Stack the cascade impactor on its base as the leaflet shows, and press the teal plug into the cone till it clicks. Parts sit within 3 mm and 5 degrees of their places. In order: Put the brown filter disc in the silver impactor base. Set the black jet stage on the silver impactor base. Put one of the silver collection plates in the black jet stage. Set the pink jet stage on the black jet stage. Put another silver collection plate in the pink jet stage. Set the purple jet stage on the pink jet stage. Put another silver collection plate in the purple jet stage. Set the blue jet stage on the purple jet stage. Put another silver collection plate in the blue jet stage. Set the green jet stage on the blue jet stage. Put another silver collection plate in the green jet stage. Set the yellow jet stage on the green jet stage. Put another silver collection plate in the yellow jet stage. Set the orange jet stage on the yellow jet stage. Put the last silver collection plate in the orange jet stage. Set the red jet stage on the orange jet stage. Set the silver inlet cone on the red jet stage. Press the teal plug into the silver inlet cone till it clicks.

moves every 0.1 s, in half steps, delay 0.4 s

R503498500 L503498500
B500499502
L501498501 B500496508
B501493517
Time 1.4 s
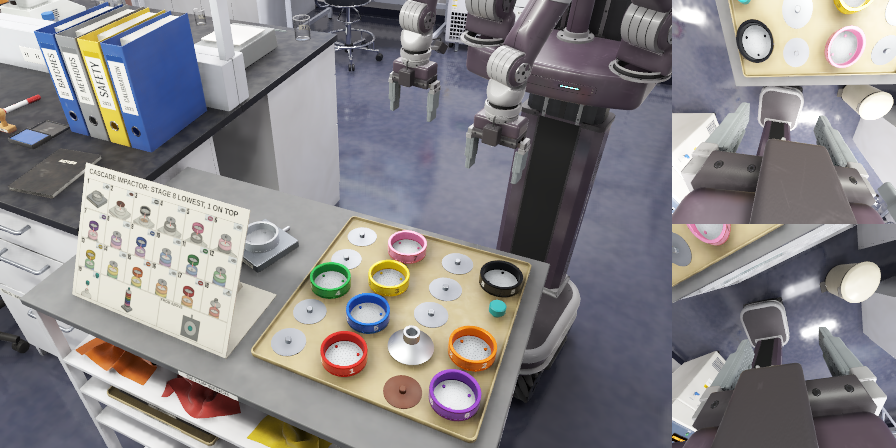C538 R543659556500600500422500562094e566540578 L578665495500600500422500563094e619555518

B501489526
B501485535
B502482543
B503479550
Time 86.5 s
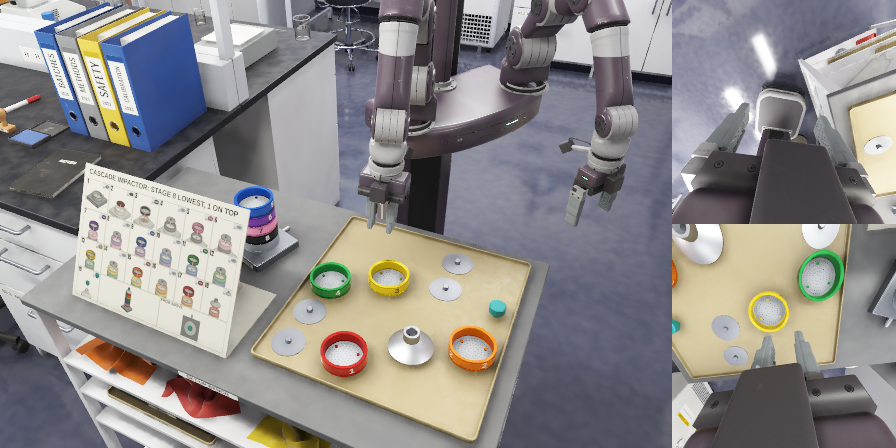C538 R520684475494600495406496535030e531569518 L636696495500600501412500452094e631586541

R582550472504476495500
R567564479501482494500
R550570485500486496500
R528562492501492497500
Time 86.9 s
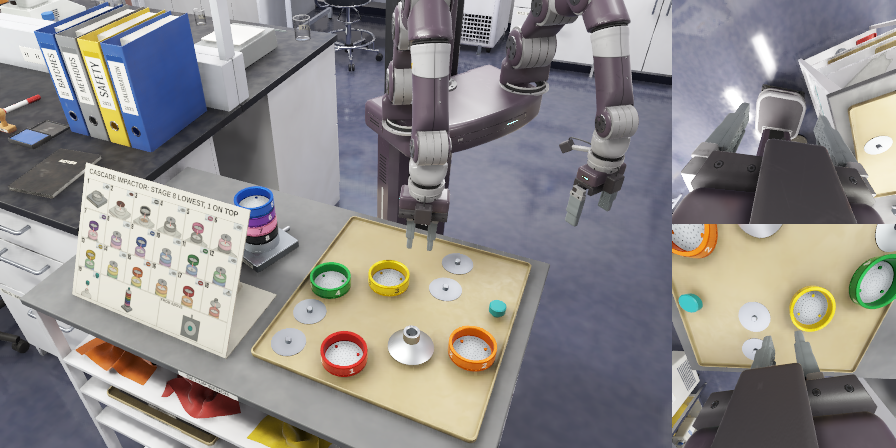C538 R540691467497600498401498516030e540575508 L636696495500600500412500452094e631586541

R513548499
R504526502
hold
hold
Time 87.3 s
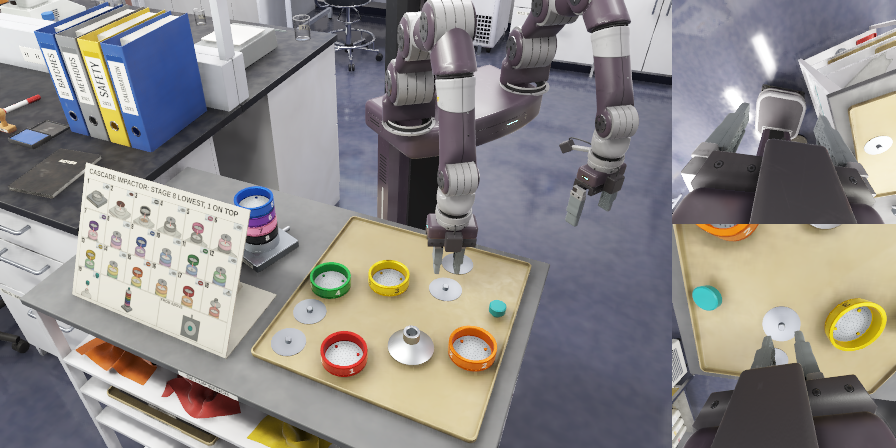C538 R553704462499600501400499504030e548585497 L636696495500600500412500452094e631586541

hold
hold
R499514503
R498528504
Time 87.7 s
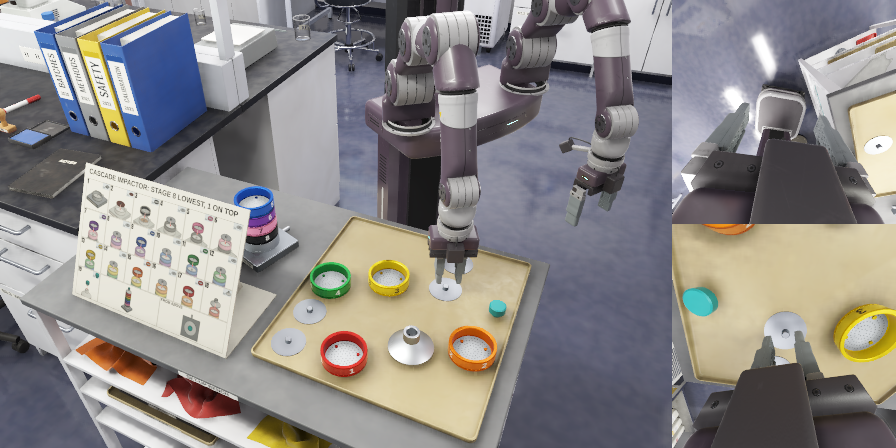C538 R553709462500600501400500503030e549590493 L636696495500600501412500452094e631586541

R496530505
R498526504
R499514503
hold
hold
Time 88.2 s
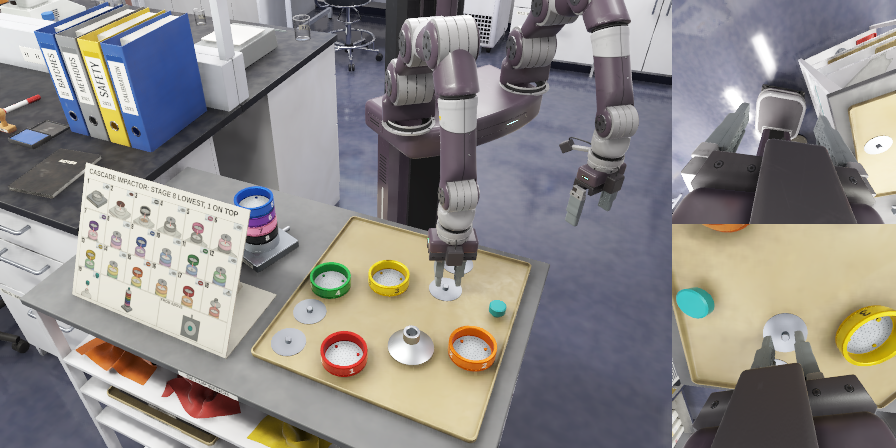C538 R553712462500600501400500503030e549593492 L636696495500600500412500452094e631586541

R502496503500500500476
hold
R501498502
hold
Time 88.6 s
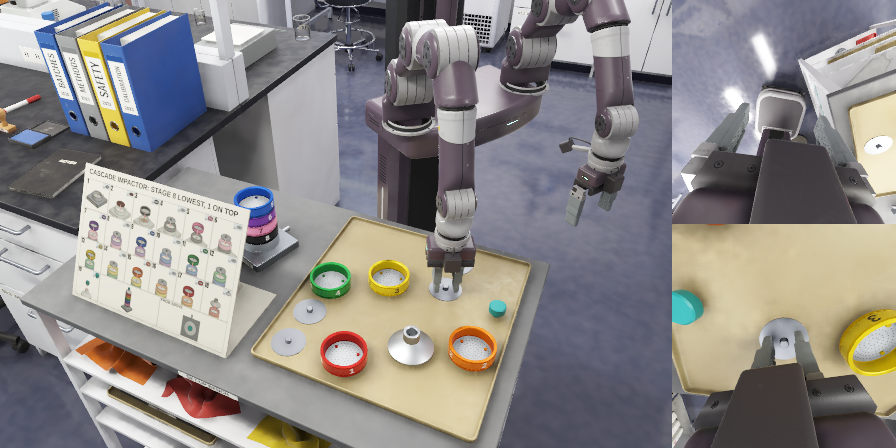C538 R553716462500600501400500503030e549596490 L636696495500600501412500452094e631586541

R501496502
R500480500
R500462500
R499444503
R499434503
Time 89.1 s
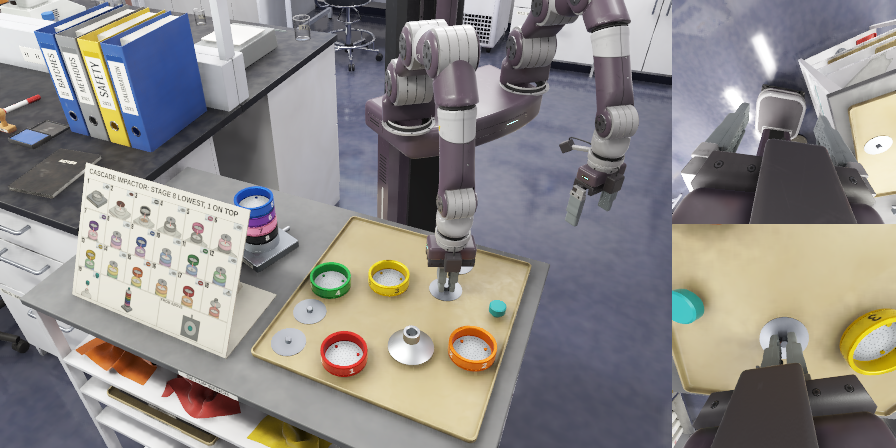C538 R553716462500600501400500503012e549595490 L636696495500600501412500452094e631586541

R499454503500500500500
R501482502
hold
hold
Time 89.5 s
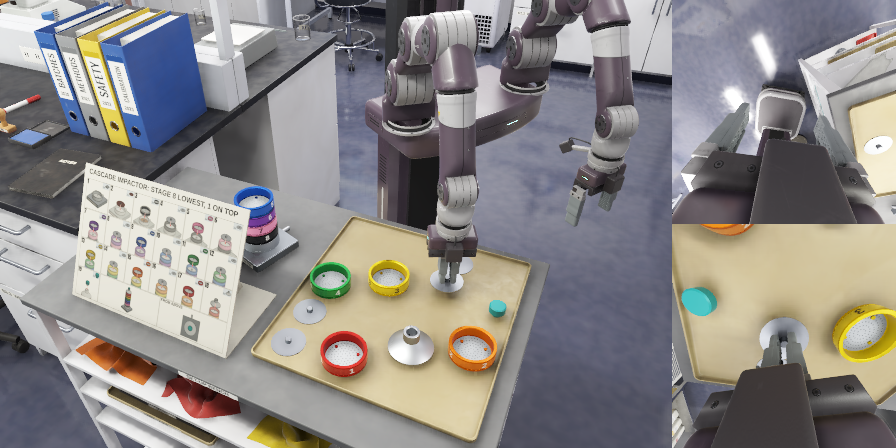C538 R553707462500600500400500503012e549590494 L636696495500600501412500452094e631586541

R480492510500506500500
R458482520500512500500
R434474530500518500500
R419468537500524500500
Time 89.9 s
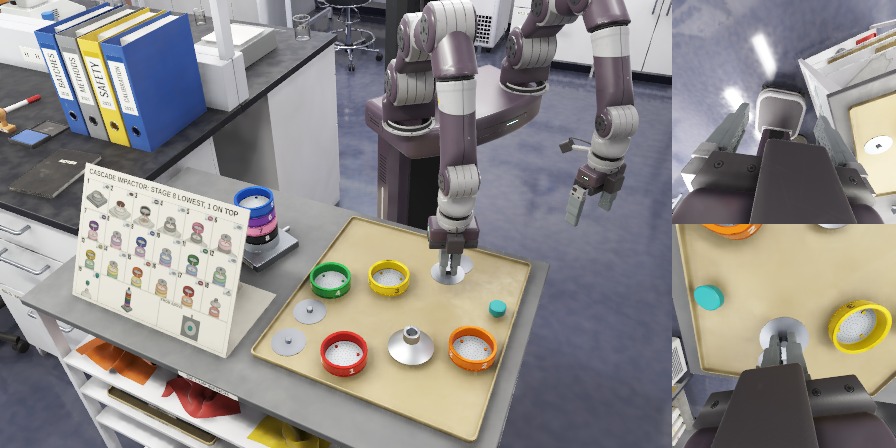C538 R553703462500600500400500503012e548586496 L636696495500600501412500452094e631586541

R411466540501526502500
R407466540501526502500
R407466540501526502500
R407466540501528502500
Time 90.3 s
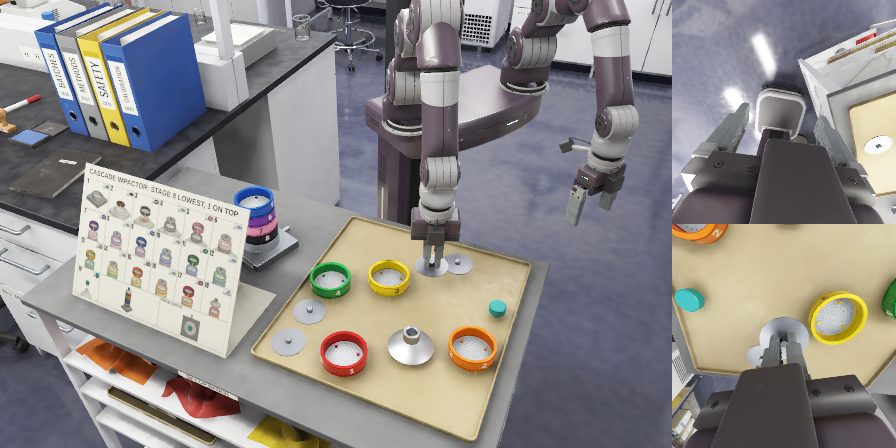C538 R542700466501600500401501514012e543583499 L636696495500600501412500452094e631586541

R407466540502528503500
R407466540502526503500
R407466540501526502500
R407466540499528503500
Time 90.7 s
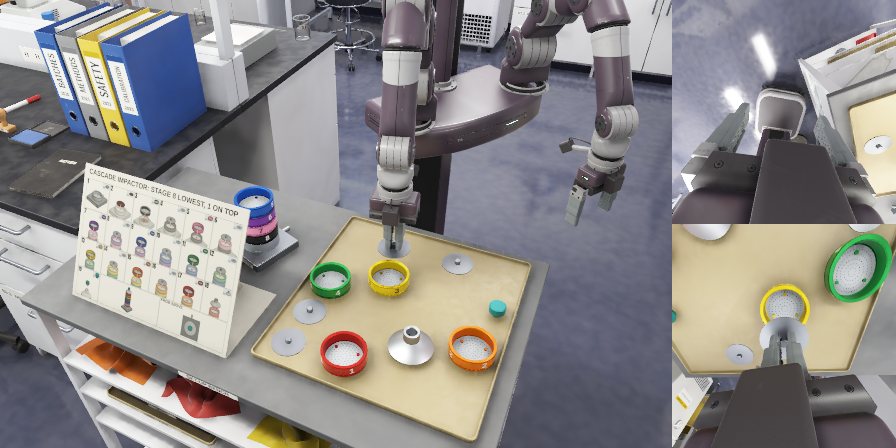C538 R522693474502600500405502533012e531577507 L636696495500600501412500452094e631586541

R407466540502528503500
R406464538502526503500
R406466538501526502500
R407466540501526502500
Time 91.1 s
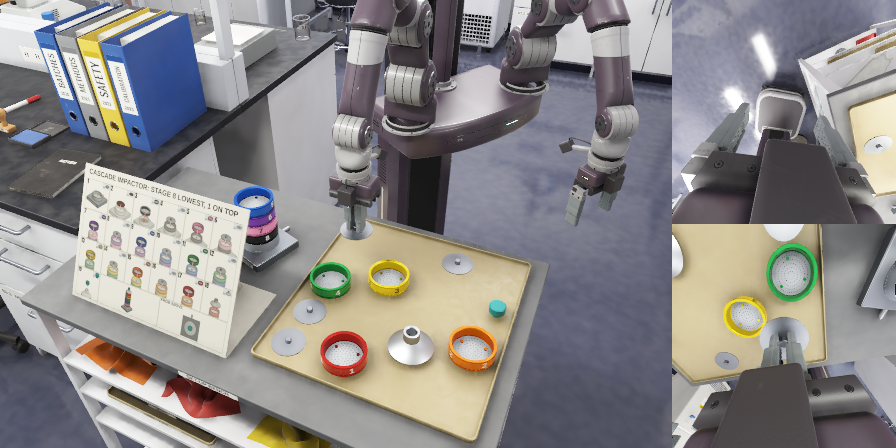C538 R502686482502600500414502551012e522572516 L636696495500600501412500452094e631586541

R405466541501528502500
R405466541502528503500
R405468541502526503500
R406470538501526502500
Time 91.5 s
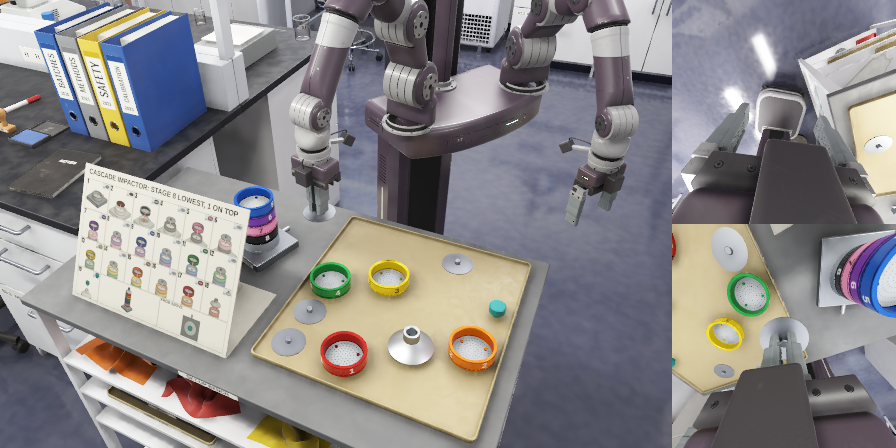C538 R483679490501600500426501567012e514570524 L636696495500600501412500452094e631586541

R408484537501526502500
R417500536501524502500
R445518525501516502500
R473528513499508503500
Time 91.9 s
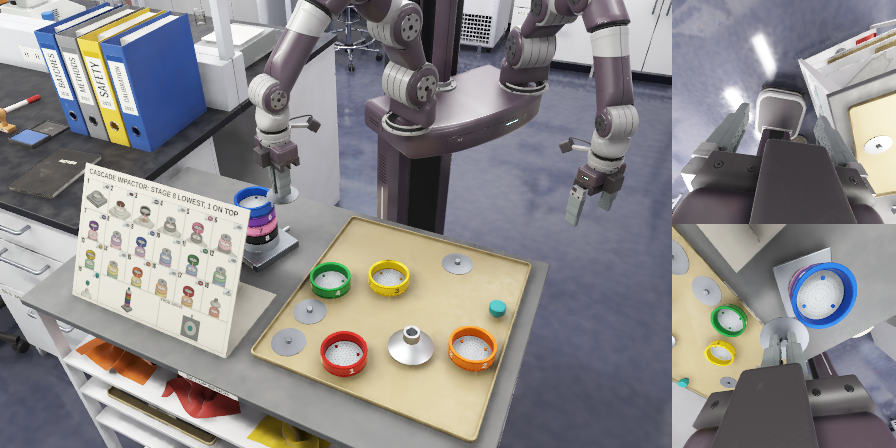C538 R462672499501600500440501580012e507571529 L636696495500600501412500452094e631586541

R492520505
hold
hold
hold
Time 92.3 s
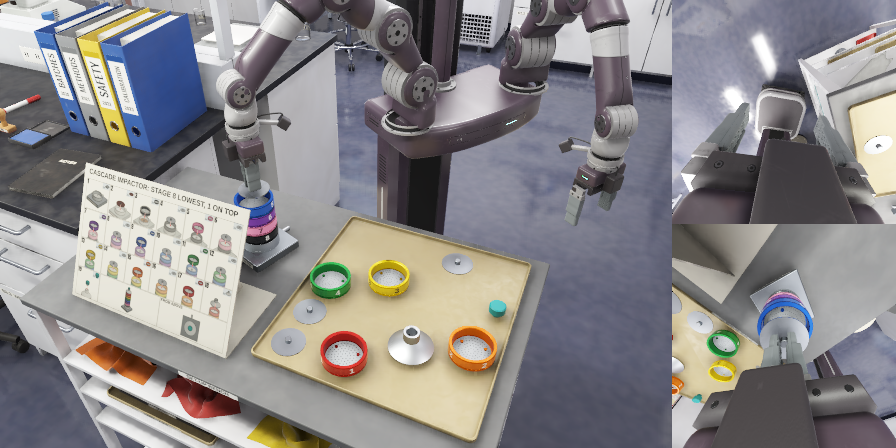C538 R448674505501600500453500588012e497575531 L636696495500600500412500452094e631586541

hold
hold
R502514499
R502530496
R502534499
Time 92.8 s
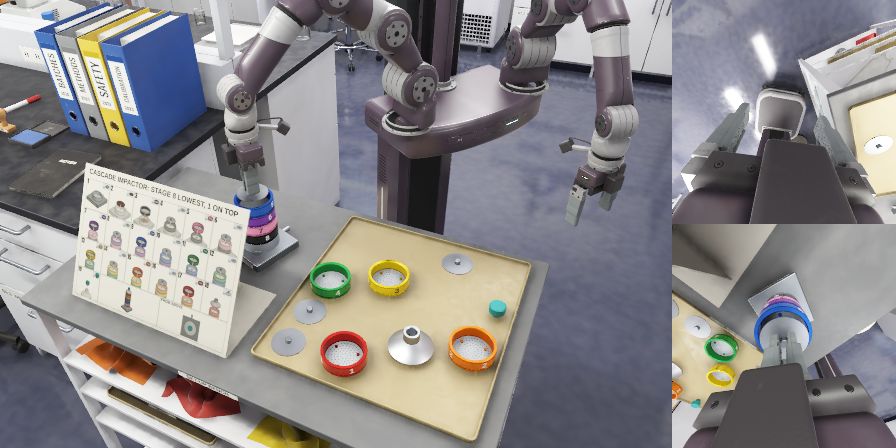C538 R447676505500600500453500588012e496577530 L636696495500600500412500452094e631586541

R500528500
R501516502
R501504502500500500514
hold
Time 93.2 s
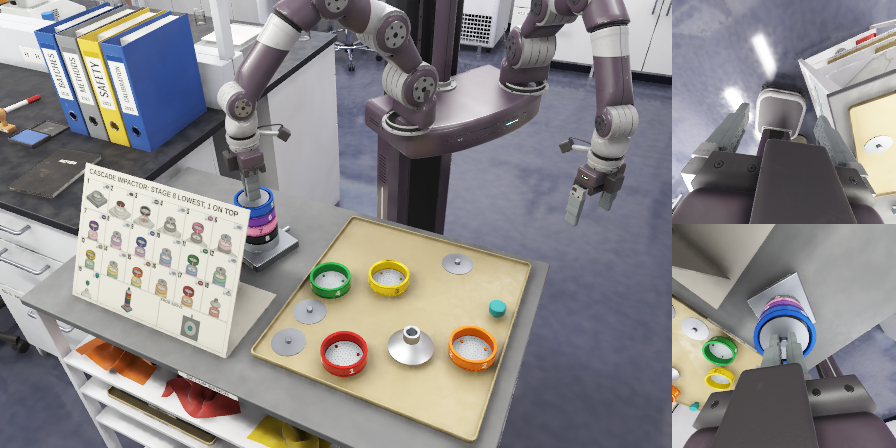C538 R447680504500600500453500588012e494578529 L636696495500600500412500452094e631586541

hold
hold
hold
hold
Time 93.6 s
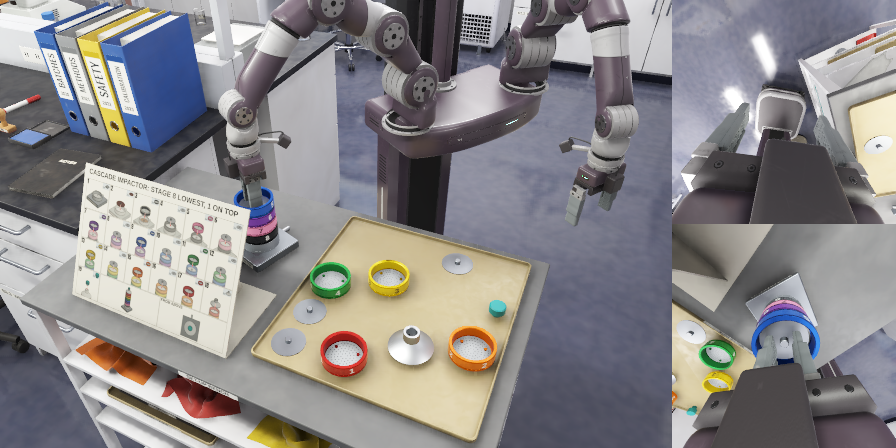C538 R447684504500600500453500588026e493580528 L636696495500600500412500452094e631586541

R502474503
R503450501
R514432491499498503500
R528430477498494504540
R553458457494486506540
R574492441493480507540
